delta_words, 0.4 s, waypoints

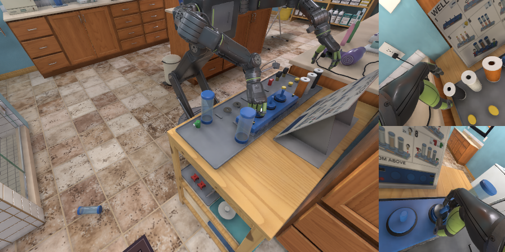R 300 536 626, 14 99 -2, 4 -3 -100, 24, tips 17 19 107, 17 72 108, 6 45 63, -10 43 56, -22 42 51. L 690 449 901, 2 100 -4, -61 4 79, 73, tips 15 -2 125, 24 -91 125, 6 -91 125, -10 -41 66, -21 -39 60. Base. Camera 1379, -2 70 71, 100 3 0

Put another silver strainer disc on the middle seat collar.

R left 6 up 16 away 4 tipaway 0 open 20t498487513i499515513m500498509r500497505l501498505 L right 0 close 1t500500500i500500500m500500500r500500499l500500500 B500500500
